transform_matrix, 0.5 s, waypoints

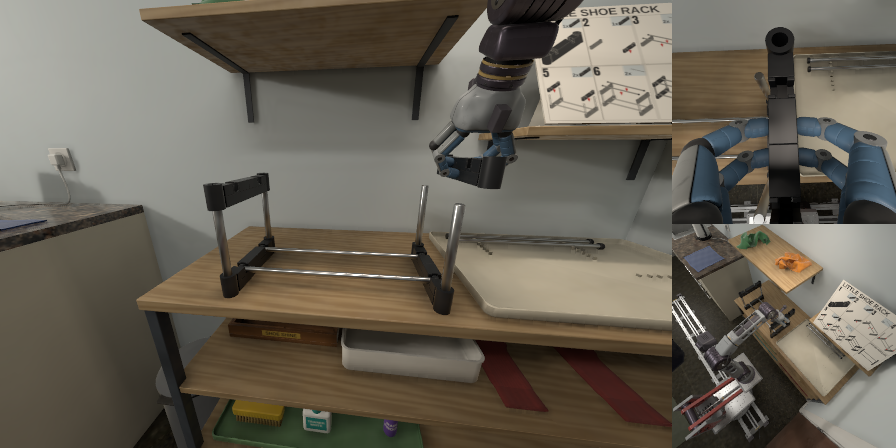R 790 18 232, 49 0 -87, -1 -100 0, 21, tips 18 -19 130, 18 18 130, -18 18 130, -18 -18 130. Base. Head 7 18. Camera 327 201 271, 94 11 -31, 12 -99 0
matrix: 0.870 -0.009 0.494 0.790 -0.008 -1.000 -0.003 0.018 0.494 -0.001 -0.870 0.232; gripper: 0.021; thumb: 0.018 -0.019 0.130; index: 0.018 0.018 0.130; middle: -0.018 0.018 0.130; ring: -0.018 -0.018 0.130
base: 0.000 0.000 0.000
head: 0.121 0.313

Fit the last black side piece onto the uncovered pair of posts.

matrix: 0.871 -0.008 0.492 0.790 -0.008 -1.000 -0.001 0.036 0.492 -0.003 -0.871 0.226; gripper: 0.006; thumb: 0.018 -0.011 0.126; index: 0.018 0.005 0.123; middle: -0.018 0.005 0.123; ring: -0.018 -0.003 0.123
head: 0.118 0.313
